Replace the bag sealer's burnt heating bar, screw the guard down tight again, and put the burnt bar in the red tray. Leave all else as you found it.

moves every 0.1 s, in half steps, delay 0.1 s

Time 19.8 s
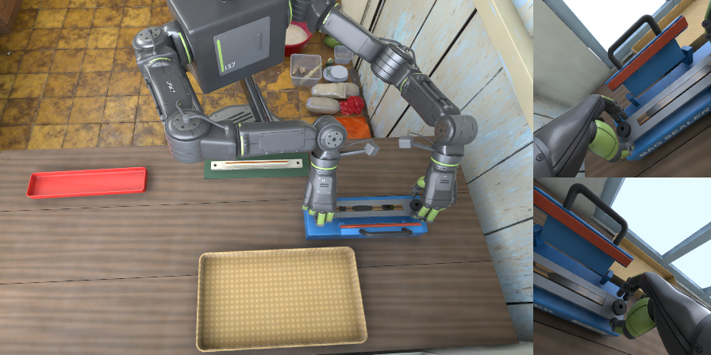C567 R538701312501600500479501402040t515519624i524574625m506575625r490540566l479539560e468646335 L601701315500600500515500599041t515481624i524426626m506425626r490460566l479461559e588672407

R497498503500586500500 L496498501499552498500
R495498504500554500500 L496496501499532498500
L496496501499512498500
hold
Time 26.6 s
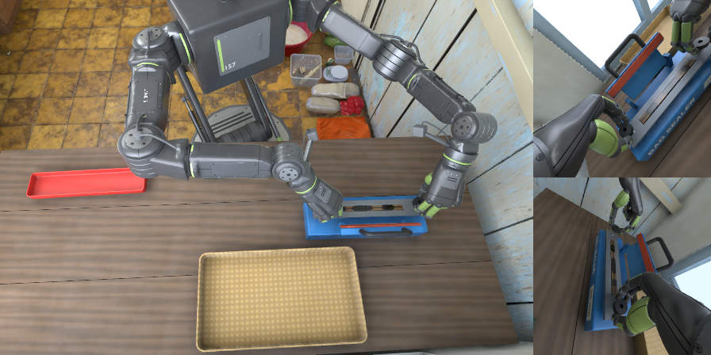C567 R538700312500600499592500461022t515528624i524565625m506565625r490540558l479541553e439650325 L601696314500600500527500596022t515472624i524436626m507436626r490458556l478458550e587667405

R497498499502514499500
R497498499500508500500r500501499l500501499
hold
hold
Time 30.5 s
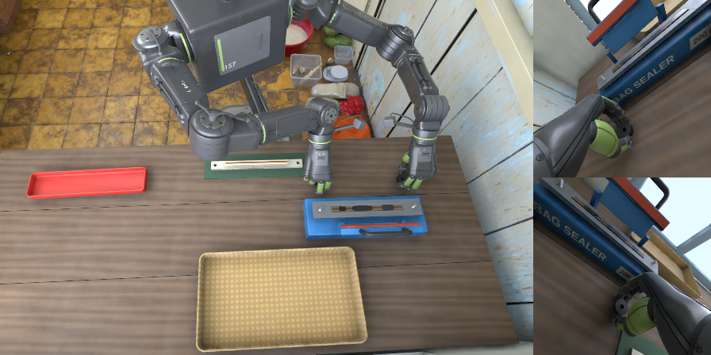C567 R541720339500600500505500400022t514528624i524564625m506565625r490543556l478542551e471651336 L604719341500600499496501600022t515473624i524436625m506436626r490457556l478458550e601684440

Rt500499500i500501500m500501500 L497512503t500501500i500499500m500499500
R498502501t500497500i500503500m500502500 L497508503t500503500i500497500m500497500
R498486501t499495500i499504500m500504500 L497492503504500500500t500504500i500496500m500495500
R496464501t500486500i500515500m500513500r500498502l500499501 L498466501t500513500i500486500m500486500r500501502l500501501
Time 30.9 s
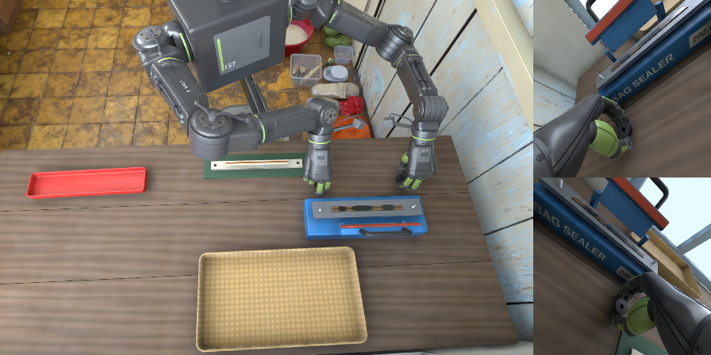C567 R541720340500600500505500400026t514526624i524567625m506567625r490543556l478542551e471651336 L603720342500600500496500600026t515474624i524434625m505434626r490457556l478458550e600684440

R496436501t501486500i500516500m500515500r500499504l501498505 L498434501t500514500i500484500m500484500r500500504l501502505
R496418500t501490500i500511500m500510500r500497505l500499503 L496414500t500510500i500489500m501489500r500501504l500502504
R496410489i500503500r500499506l501498504 L496410489r500503504l501501506
R492416475l501498503 L494416474r500503504
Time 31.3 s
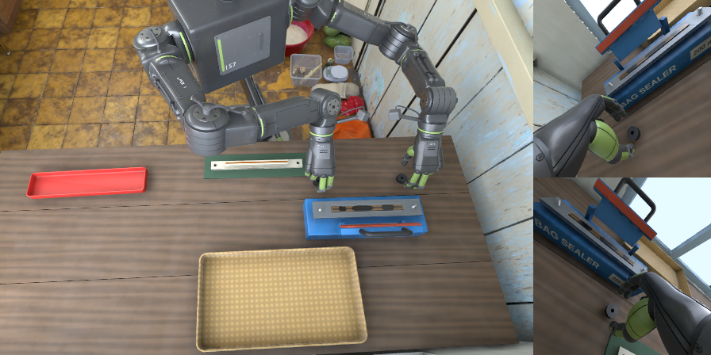C567 R541708339500600500505500400054t514513624i524582626m506581625r490541560l478540555e470644336 L604708342500600500496500600054t515487624i524419626m506418626r490457560l478460554e601680438

R489440446r500501503 L492438447r500501505l501501504
R486464426r500500502l500500502 L492462426l500500502
R485484418r500500502 L489484418r500500502l500500501
R485494424 L489494425r500500501
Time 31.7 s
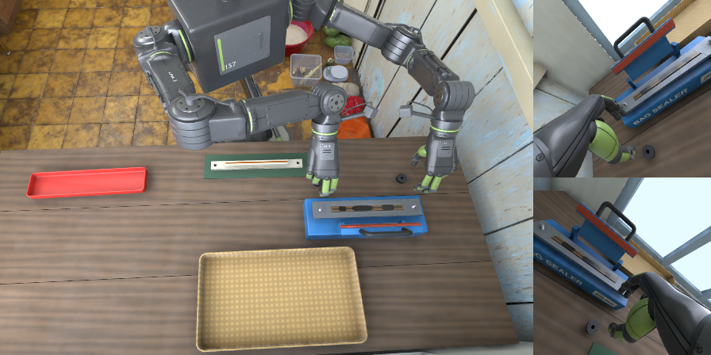C567 R539695327500600500504500400055t514511624i524582626m506582625r490540565l479539558e462638334 L602695329500600501496499600056t515489624i524418626m506418626r490460565l479461559e596673420

R488498442l500500501 L492498443
R492498462499500498500 L496496463
R495498483 L497496482
hold
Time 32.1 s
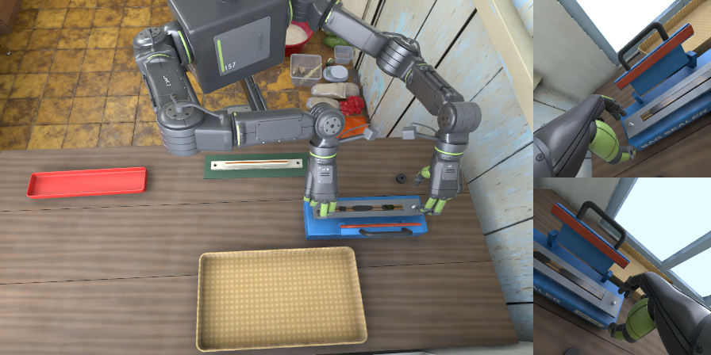C567 R538695316500600500505500400055t514511624i524582626m506582625r490540566l479539559e460639333 L601695318500600501496499600055t515489624i524418626m506418626r490460566l479461559e592670412

hold
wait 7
L496496501
hold
hold
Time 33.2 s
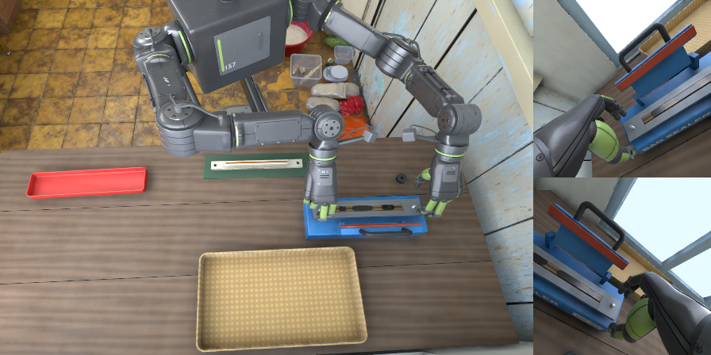C567 R538695315500600500505500400055t514511624i524582626m506582625r490540566l479539559e459639333 L601695317500600501496499600055t515489624i524418626m506418626r490460566l479461559e591670411

hold
R499512492 L497512493
R499528486 L499528486
R497538488 L497538486
R497538493 L499536492
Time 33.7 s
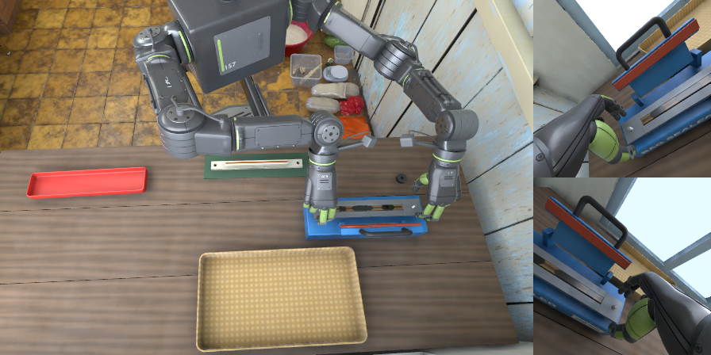C567 R538700313500600500505500400055t514511624i524582626m506582625r490540566l479539559e459642332 L601700315500600501496499600055t515489624i524418626m506418626r490460566l479461559e590672410

R499532496 L497532499
R498524501 L498524501
R499512503 L497512503
R498502501
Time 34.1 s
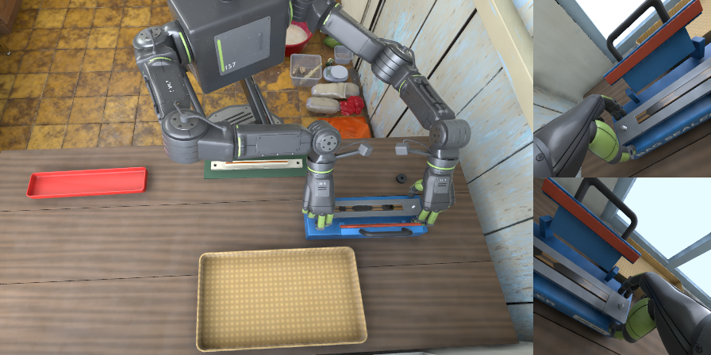C567 R538705312500600500504500400055t514511624i524582626m506582625r490540566l479539559e460645332 L601706314500600501496499600055t515489624i524418626m506418626r490460566l479461559e590675410

L498496501
hold
Rt501506501i500495500m500495500 Lt500495500i500505500m500506500
hold
Ri500495500m500495500 Lt500495500i500505500m500506500
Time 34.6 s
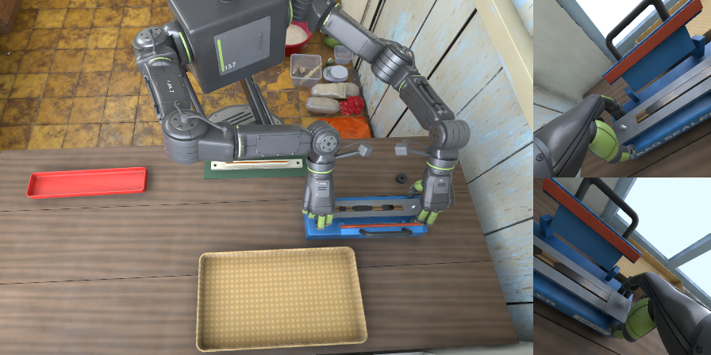C567 R538706312500600500505500400050t515514624i524579626m506579625r490540566l479539559e460645332 L601706314500600501496499600050t515486624i524421626m506421626r490460566l479461559e590675410

Rt500504500i500494500m500495500 Lt500496500i500506500m500506500
Rt500505500i500494500m500495500 Lt500496500i500506500m500506500
Rt500501500i500499500m500499500 Lt500501500i500501500m500502499
Rt501509498i499497499m500497499r500500499l500501499 Lt501493499i499503499m500504498r500500499
Rt501517496i499493498m500494497r500500497l501500498 Lt501484497i499507498m500508497r500500497l500500497
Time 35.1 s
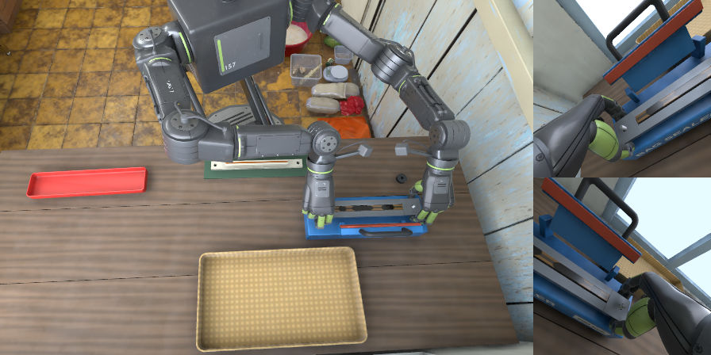C567 R538706312500600500505500400044t515516625i524575626m506575626r490540566l479539559e460645332 L601706314500600500496500600044t515484625i524425626m506425626r490460566l479461559e590675410

R496496501t501521495i499490498m500491497l501501497 L496496501t502479496i499510498m499511497l501500497
R496486501r500500497 L496484501i499510498r500500497
R498474501t501520496i499489498m500490498r500500497l501500497 L496472501t501480496i499511498m499512497r500500497l501499498e502482499
R498466501l500500498 L499464503l501499498
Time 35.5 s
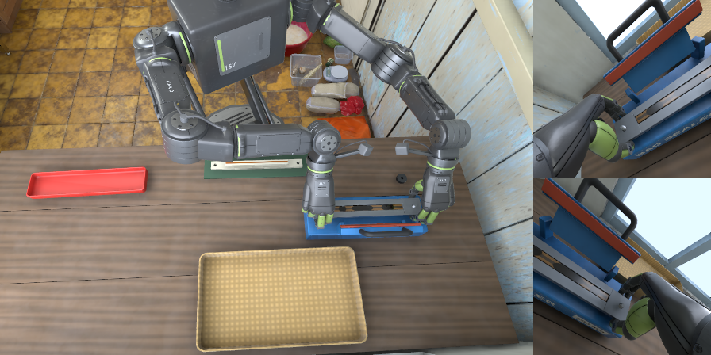C567 R538704312500600500505500400041t515519624i524575625m506575625r490540563l479540556e460645331 L601704314500600501496499600041t515482624i524426625m506426625r490460562l479461556e590675410

R498464505r500500497l500500498 L500464504m500511497r500500497l500500498
R498464518l500500498 L498462518l500500498
R501464534r499500497l500501498 L501464536r500499497l500500498
R506480564 L505480562
